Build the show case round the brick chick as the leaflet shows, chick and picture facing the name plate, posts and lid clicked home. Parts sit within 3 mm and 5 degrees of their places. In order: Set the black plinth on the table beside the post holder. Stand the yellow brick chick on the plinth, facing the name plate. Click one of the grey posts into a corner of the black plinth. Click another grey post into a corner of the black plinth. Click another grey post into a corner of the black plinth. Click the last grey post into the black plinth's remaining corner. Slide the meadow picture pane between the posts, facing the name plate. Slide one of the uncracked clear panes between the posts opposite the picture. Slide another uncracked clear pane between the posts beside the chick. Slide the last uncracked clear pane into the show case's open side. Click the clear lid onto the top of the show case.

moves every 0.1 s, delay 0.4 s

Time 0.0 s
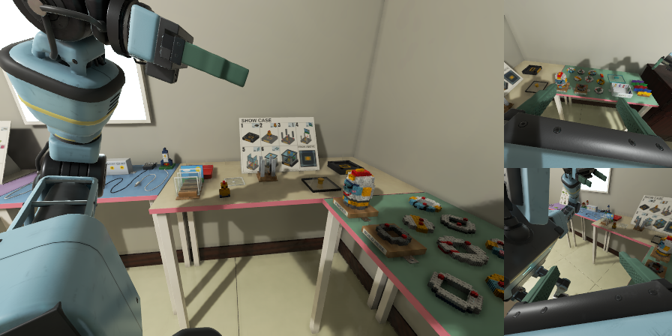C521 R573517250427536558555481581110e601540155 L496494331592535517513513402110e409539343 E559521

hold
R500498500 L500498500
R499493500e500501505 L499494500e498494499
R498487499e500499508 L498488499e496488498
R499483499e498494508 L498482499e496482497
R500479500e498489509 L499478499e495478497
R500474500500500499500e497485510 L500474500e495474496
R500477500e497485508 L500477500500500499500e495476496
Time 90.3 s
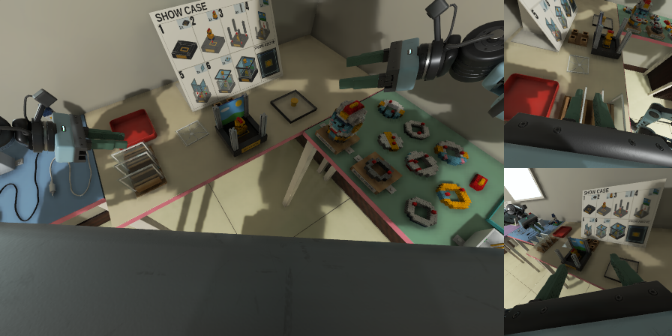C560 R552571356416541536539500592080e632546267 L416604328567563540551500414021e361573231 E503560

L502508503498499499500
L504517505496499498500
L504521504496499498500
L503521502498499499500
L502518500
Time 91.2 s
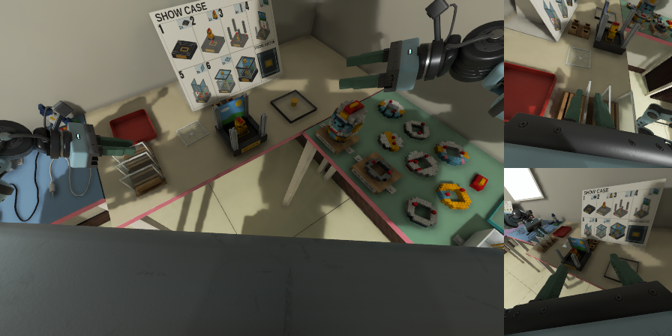C560 R552571356416541536539500592080e632546267 L418614330568563538553495415021e364578233 E503560

L500500500500500500479
hold
hold
hold
hold
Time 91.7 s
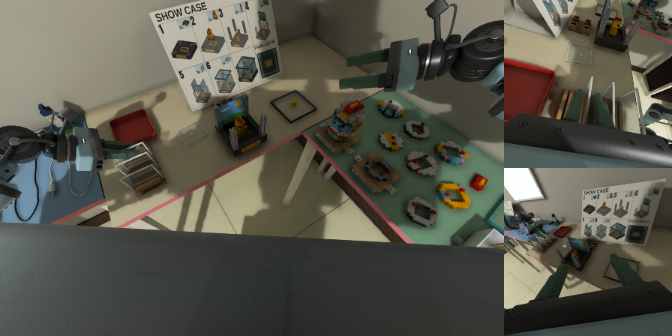C560 R552571356416541536539500592080e632546267 L418616330568563538553495415021e364579233 E503560

hold
L499491500
L501481501
L508472503
L516468504
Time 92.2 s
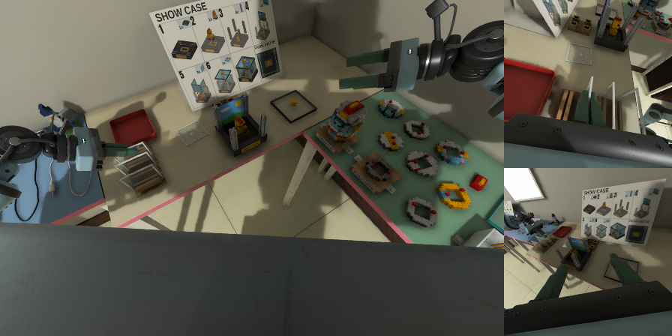C560 R552571356416541536539500592080e632546266 L418616330568563538553495415002e365579233 E503560

L524464505500500501500
L531463507
L536465508500499501500
L539470508
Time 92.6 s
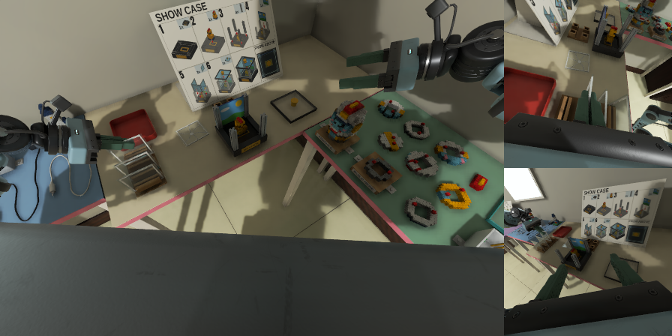C560 R552571356416541536539500592080e632546267 L421605331567563538553495415002e363575236 E503560

L542475509500500501500
L545481509
L548489510500500501500
L550495510
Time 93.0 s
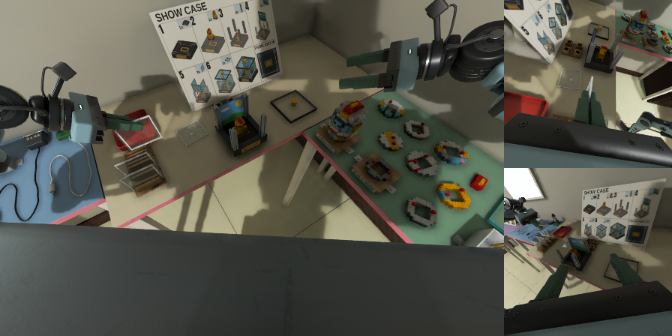C560 R552571356416541536539500592080e632546267 L436590334566564539554496416002e365574247 E503560

L550499510501500501500
L549500510
L549500511500499501500
L550501511500499502500
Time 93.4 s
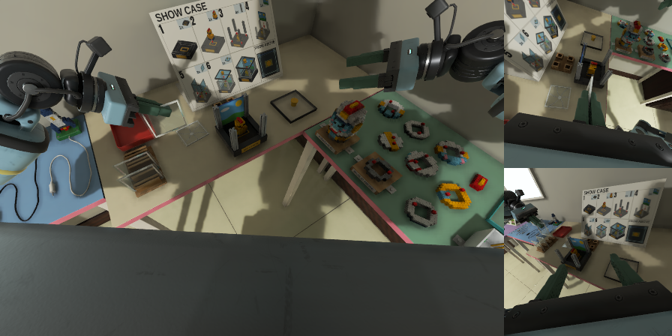C560 R552571356416541536539500592080e632546266 L457584339565566538553497415002e376580264 E503560

L550501510
L548500510
L545500509500500501500
L540500508
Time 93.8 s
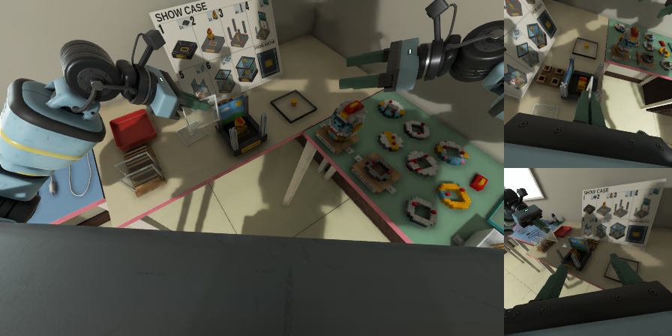C560 R552571356416541536539500592080e632546266 L479584343563567539554498416002e391584278 E503560

L529500506
L518500504501500501500
L508500502
L502500500500500500500
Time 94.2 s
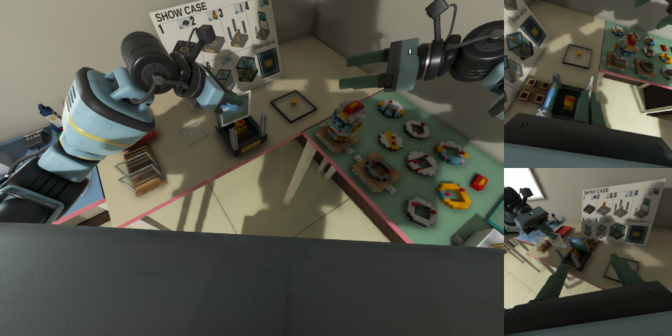C560 R552571356416541536539500592080e632546266 L498584348562568539554499416002e408584288 E503560

hold
hold
hold
L499503500
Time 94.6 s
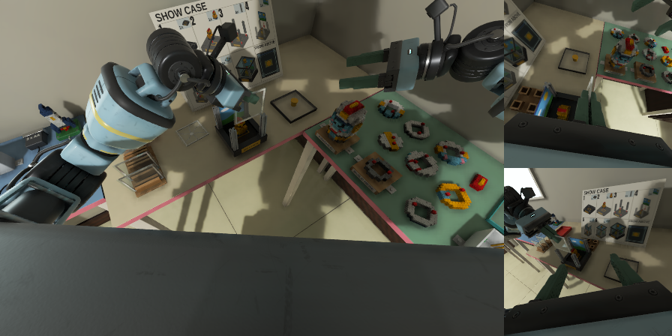C560 R552571356416541536539500592080e632546267 L503584349561568540554500416002e412584290 E503560

L498506500499500500500
L499508500
L500507500
L500505500
L500503501
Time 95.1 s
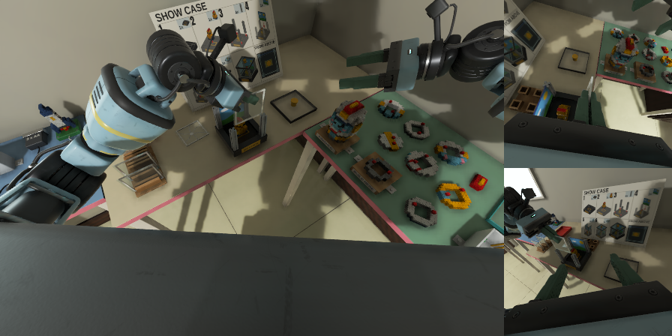C560 R552571356416541536539500592080e632546267 L503586349562568539554500416002e411585290 E503560

L501504501
L500506500
hold
hold
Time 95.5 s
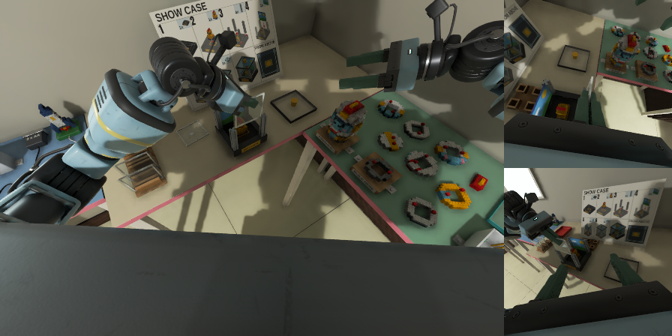C560 R552571356416541536539500592080e632546267 L503588349562569539554499416002e411586289 E503560

L500500500
hold
L500501500
L499504499502500497500
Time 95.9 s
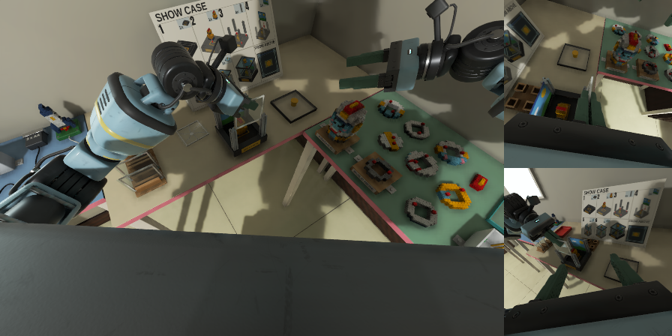C560 R552571356416541536539500592080e632546266 L503590349562569539554499416002e411586289 E503560

L497508498503500495500
L497516498503500496500
L499522499502500498500
L500526499
L499526500
L499525500
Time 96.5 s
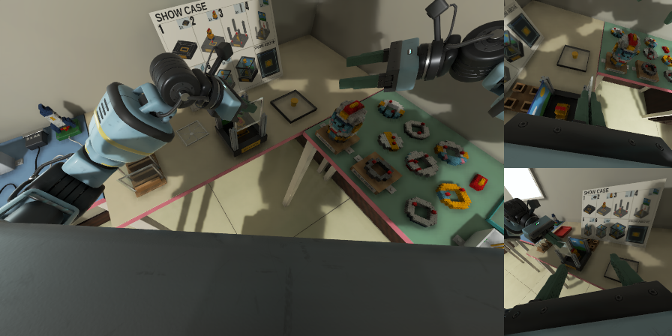C560 R552571356416541536539500592080e632546267 L502593348565564541554499416002e409590285 E503560

L499521500
L500515499
L500509500499500500519
L500504500
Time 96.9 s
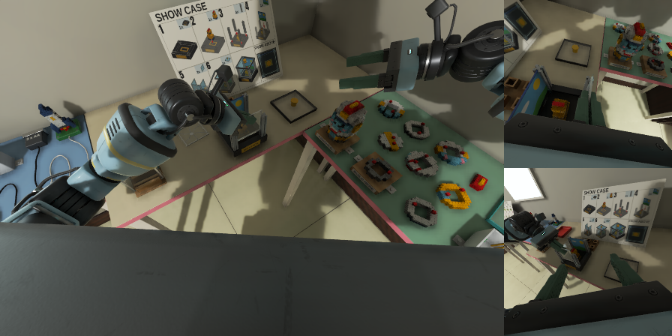C560 R552571356416541536539500592080e632546266 L502605348565563542554500416002e408595280 E503560

L500502500
hold
hold
hold
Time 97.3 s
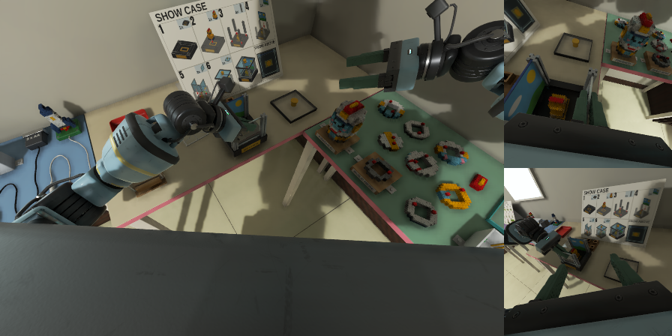C560 R552571356416541536539500592080e632546267 L502609348566563541554499416020e408596279 E503560

L500490500
L499480499
L493471497
L483468495500500501500
L468478490
L456493485499501501500
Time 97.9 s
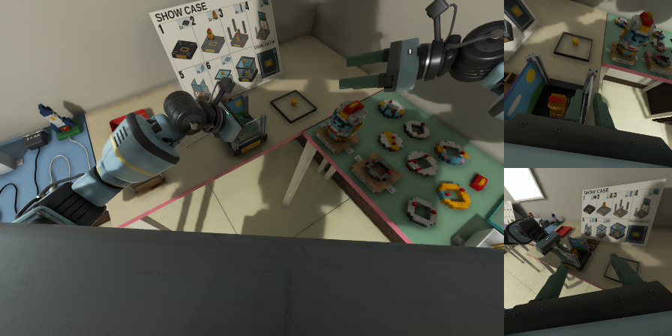C560 R552571356416541536539500592080e632546266 L502606348566563541554499416021e408595280 E503560

L451500483499501501500
L450500483
L450500482500501501500
L450500482
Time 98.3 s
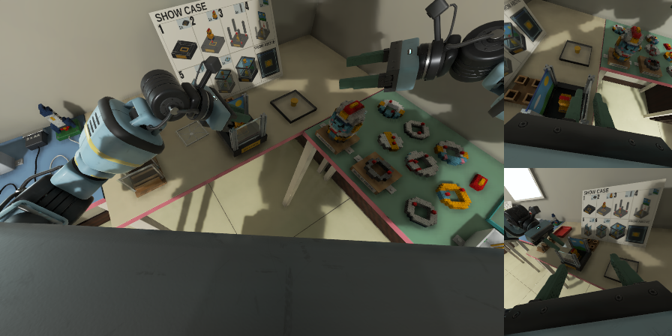C560 R552571356416541536539500592080e632546266 L492596345565564541554499416021e397590277 E503560

L451500483499501501500
L450501483
L450502483499500501500
L450504483499500502500e470468461
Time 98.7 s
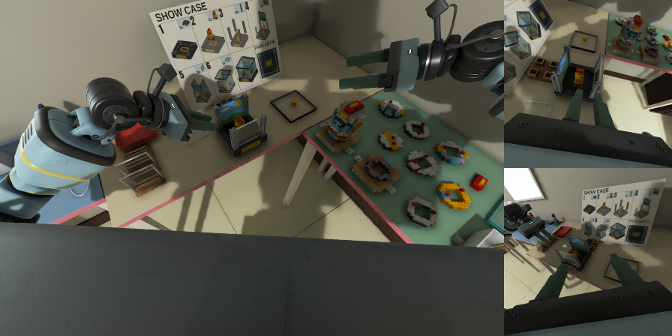C560 R552571356416541536539500592080e632546266 L470596337564565540553500415021e378585263 E503560

L451507484
L452510484500501501500
L457511485500501501500
L463511487500501501500e487434487
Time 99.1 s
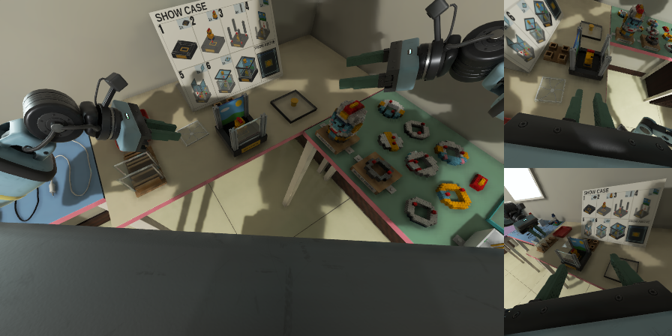C560 R552571356416541536539500592080e632546267 L448597329563567539553499415021e364572246 E503560

L472510491e494438499
L480507494500500501500
L489504497
L496501499
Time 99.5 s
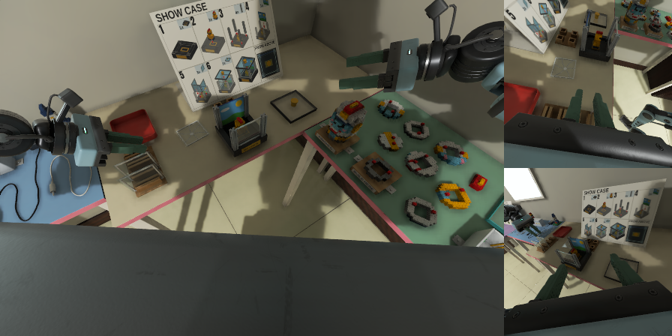C560 R552571356416541536539500592080e632546267 L428601322563567538552500415021e355548235 E503560

hold
hold
hold
L503509501497500499500
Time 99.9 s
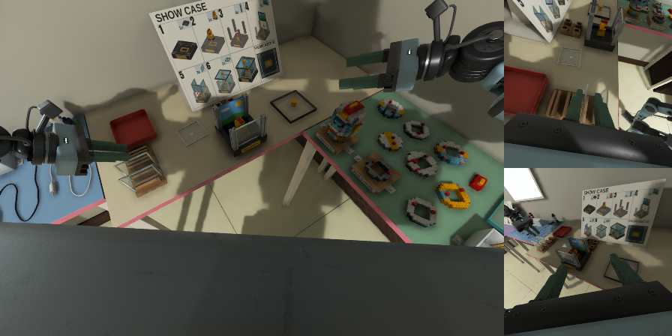C560 R552572356416541536539500592080e632546267 L421604320563568538552500415021e355536235 E503560

L505517503496499498500
L503522503496499498500
L503521503498499498500
L503519501
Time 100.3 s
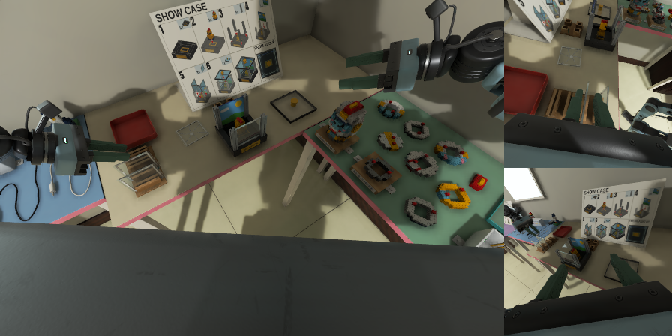C560 R552571356416541536539500592080e632546267 L421605320563568537552499414021e355540235 E503560

L501514499499500500500
L500507499
L500502500
hold
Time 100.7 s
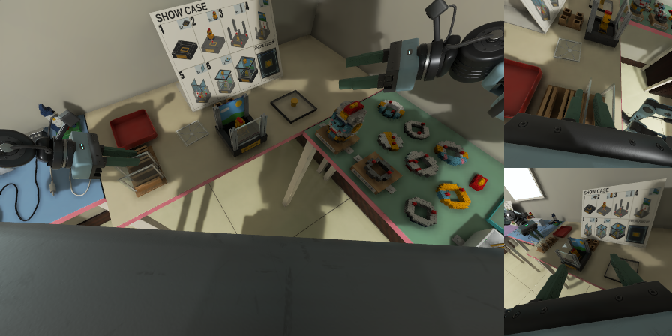C560 R552571356416541536539500592080e632546267 L423614321564568535553494415021e356557234 E503560

L500500500500500500479
hold
hold
hold
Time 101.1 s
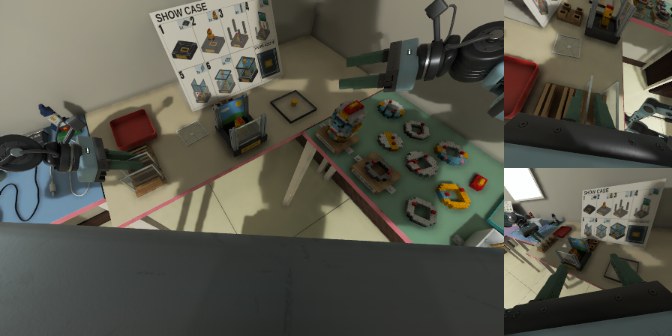C560 R552571356416541536539500592080e632546267 L423616321564568535553494415021e357559234 E503560

hold
hold
L500491500
L501481502500499500500
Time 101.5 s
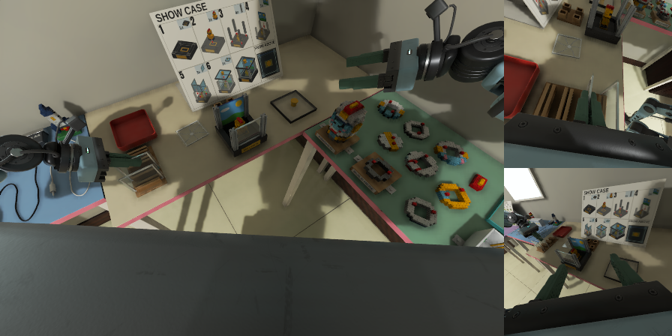C560 R552572356416541536539500592080e632546267 L423616321564568535553494415002e357559234 E503560

L506473505500495500500
L511470508500491500500
L517469511500487501500
L521469514499484501500
L523468515499483500500
L523470516500482500500
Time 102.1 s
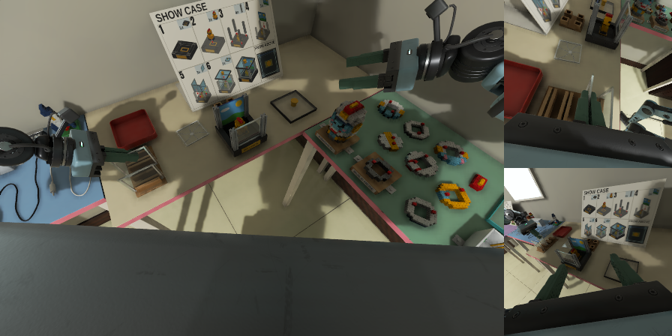C560 R552571356416541536539500592080e632546267 L425608322562568538557494418002e356552235 E503560

L524473516500482500500
L525477517499482500500
L527481518499482501500
L529484518499481501500
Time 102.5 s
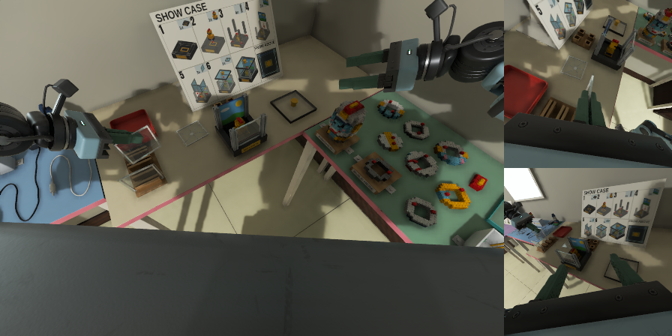C560 R552572356416541536539500592080e632546267 L433594328551570550574494433002e359562241 E503560

L530489518499481501500
L531493519499482501500
L532496519500482501500
L533499519500483501500e548505541
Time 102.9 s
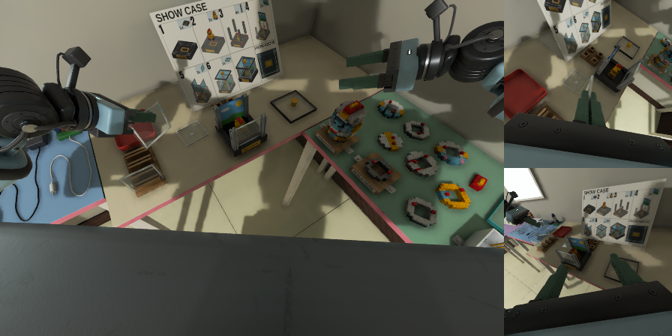C560 R552571356416541536539500592080e632546267 L445584336535571562589495456002e372577261 E503560

L534501519499483501500e545494539
L534501519499482501500e541484537
L534501519500482501500e541478534
L534502519500483500500e541476530
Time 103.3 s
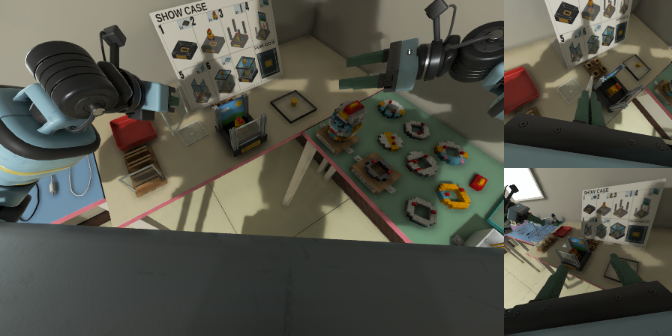C560 R552571356416541536539500592080e632546267 L459581344516572568598495482002e393582281 E503560

L534502519499483500500e543475526
L533503518499483501500e546474523
L534503518500482501500e548473519
L534504518500483500500e550473514
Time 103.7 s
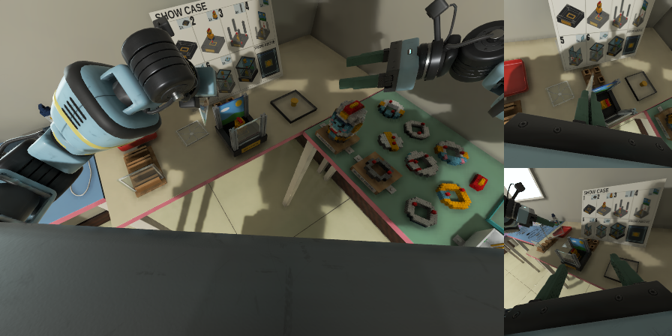C560 R552571356416541536539500592080e632546267 L474581353496572569600497509002e411573296 E503560

L532504517499484500500e550472510
L529505515499485500500e547474505
L522504511500489500500e538479502
L514501507500493500500e525484500
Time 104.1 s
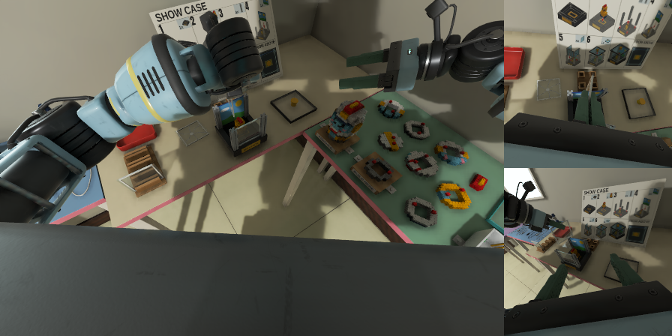C560 R552571356416541536539500592080e632545266 L489583361477573565594499535002e432561305 E503560

L506501503e512492500
L502501501e503498500
hold
hold
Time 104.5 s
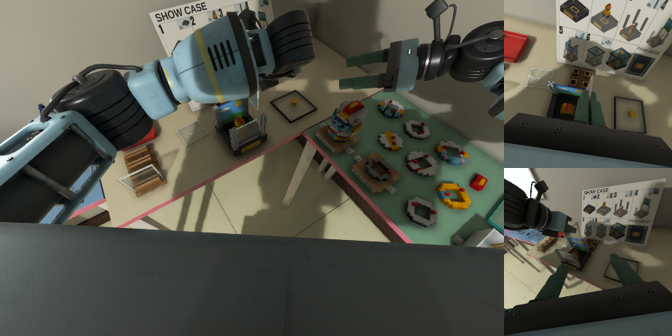C560 R552571356416541536539500592080e632546267 L500585367464573558585500553002e449552306 E503560

hold
L500504500
L499507500499500499500e498498501
L499509500e498496501
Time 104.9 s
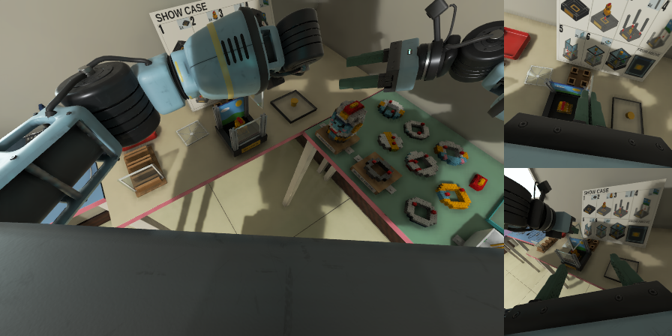C560 R552571356416541536539500592080e632546267 L501585368463573557584500554002e450552306 E503560

L500507501e500496501
L500505501e500497501
L500503501e500495501
L500503500e499496500
L500505500e500498500
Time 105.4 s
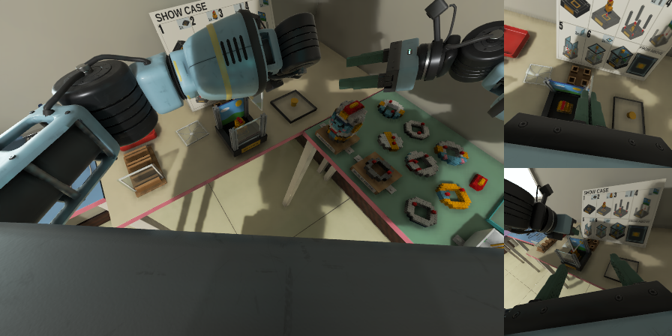C560 R552571356416541536539500592080e632546267 L501588368464574557584500554002e449551306 E503560

L500505500e499500500
Le499500500
hold
hold
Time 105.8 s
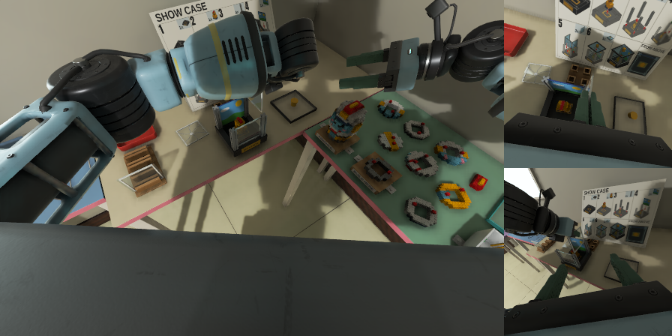C560 R552571356416541536539500592080e632546267 L501590368464574557584500554002e449549307 E503560

L501503498503500502500
L502508497506500504500e502499499
L502516498505500503500e505499500
L501522499e504504499
L500526499500500500500
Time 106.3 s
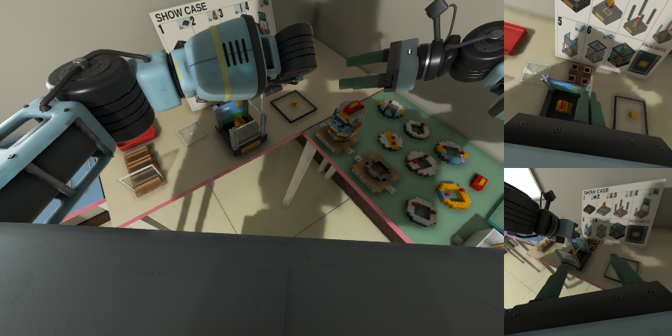C560 R552571356416541536539500592080e632546267 L501591368464574557584500554002e449549307 E503560

L500527500
L500525500
L500520500
L500514500
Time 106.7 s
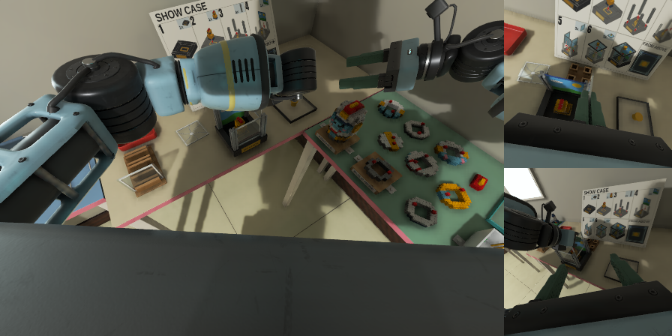C560 R552571356416541536539500592080e632546267 L501598367461569561584500554002e450551306 E503560

L500509500500500500519
L500505500
hold
hold
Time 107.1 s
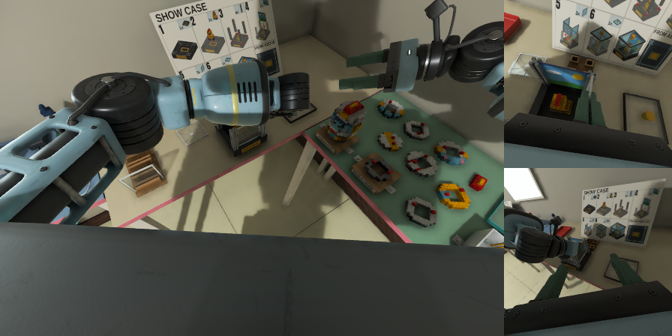C560 R552572356416541536539500592080e632546267 L501608367461569561584500554002e452556305 E503560

hold
hold
L500490500
L500479499500501500500
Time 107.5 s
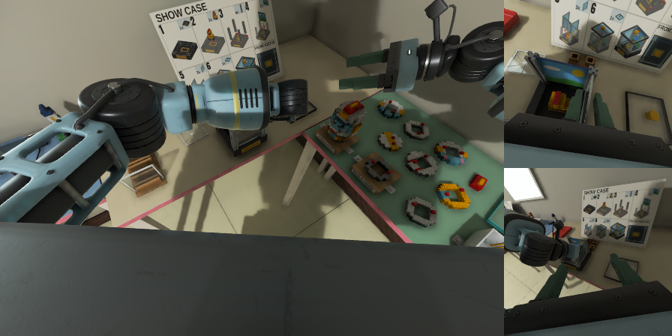C560 R552572356416541536539500592080e632546267 L501610367461569561584500554021e452557305 E503560

L499471499500508500500
L496469497500514500500
L484479490500517500500
L474492483499518500500
L467499479499519500500
L466500477500519500500
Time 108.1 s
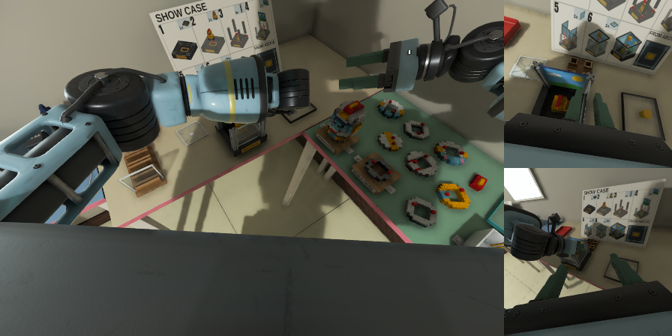C560 R552572356416541536539500592080e632546267 L501601367466569564588500547021e444551307 E503560

L467501476500518500500
L467501476499518501500
L466501476499519501500e443492477
L467501476499519500500e442492471
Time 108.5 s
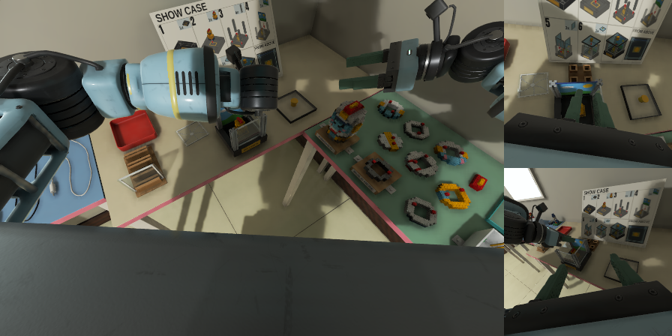C560 R552572356416541536539500592080e632546267 L489597359485569571598500521021e418548305 E503560

L467501476499519500500e446494466
L467500476500518500500e446494460
L466501475500518500500e451495455
L466501475499519500500e453495449
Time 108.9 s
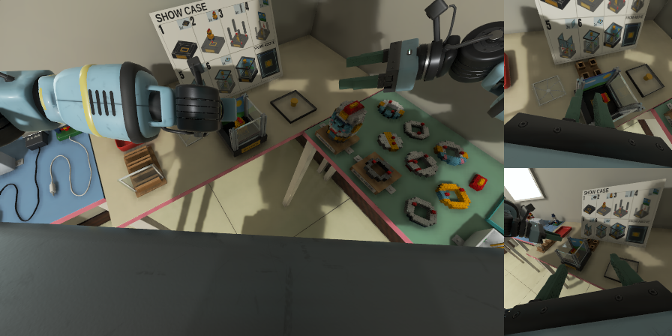C560 R552571356416541536539500592080e632546266 L475596348505569572600501493021e393545295 E503560

L467503475499519500500e458495446
L467504475500518500500e465495445
L467505476500518500500
L468506476499518500500
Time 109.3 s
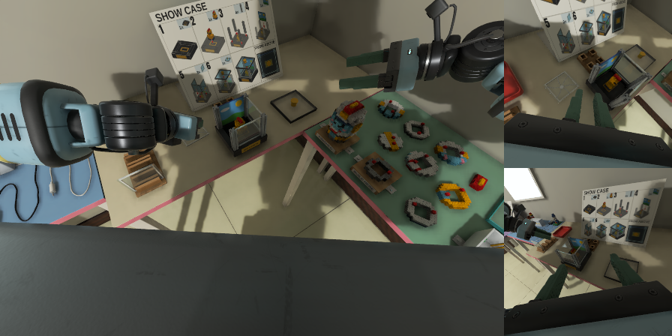C560 R552571356416541536539500592080e632546267 L460597337524570567594501465021e371543275 E503560

L471506478499517500500
L474506481500515501500
L475507482500514501500
L475508481500514500500
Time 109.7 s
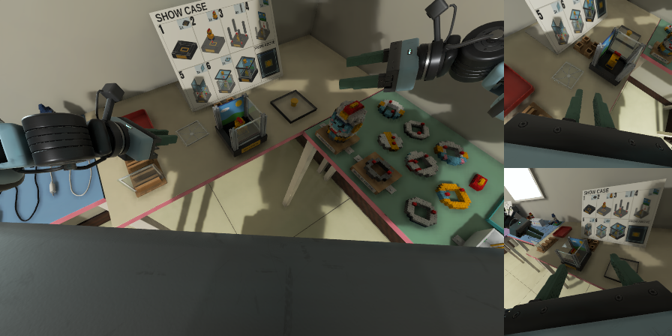C560 R552571356416541536539500592080e632546267 L446599326542570557581500441021e358541251 E503560

L475508481500514500500
L479507483500512500500
L486505488500510500500
L493504493
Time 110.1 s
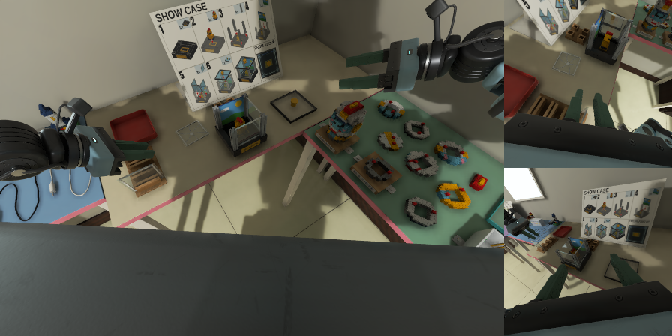C560 R552571356416541536539500592080e632546267 L434601318553571546566500424021e355543234 E503560

hold
hold
L500500500500501500500
hold
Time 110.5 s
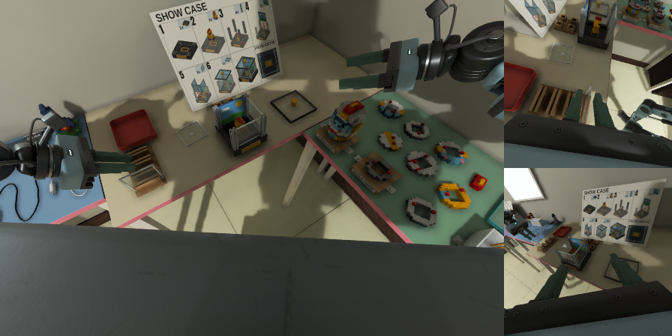C560 R552571356416541536539500592080e632546267 L426604311561570537553500415021e354543227 E503560

hold
L504508500501500501500
L508516500502500502500
L508521501502500502500
